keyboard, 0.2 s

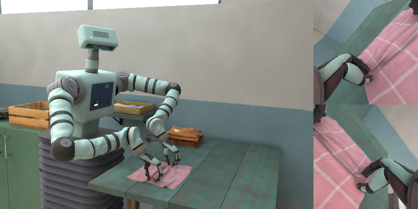R -1 508 1167, 2 100 -1, 92 -3 -39, 26, tips 13 20 104, 18 59 105, 4 58 105. L 83 512 1350, -1 100 0, -92 -1 39, 10, tips 13 -29 104, 17 -51 105, 4 -51 105. Base. Camera 1324, 0 16 99, 100 -3 0

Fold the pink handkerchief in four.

R> a1 f4 L> z2
